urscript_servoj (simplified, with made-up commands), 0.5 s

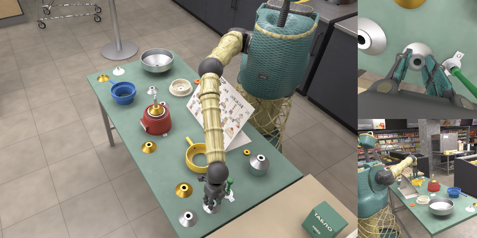R joints 105 -1 38 49 -40 -66 -32, 976 25 37, 0 0 -100, -89 45 0, 35. Torso joints 540. Base. Camera 1599 177 1192, -62 -33 -71, -47 89 0
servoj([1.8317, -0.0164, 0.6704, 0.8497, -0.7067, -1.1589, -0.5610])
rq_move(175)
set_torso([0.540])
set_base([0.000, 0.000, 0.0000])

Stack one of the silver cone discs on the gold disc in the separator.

servoj([1.8893, 0.0194, 0.6898, 0.9179, -0.7193, -1.1727, -0.5436])
rq_move(192)
set_base([0.000, 0.000, 0.0003])
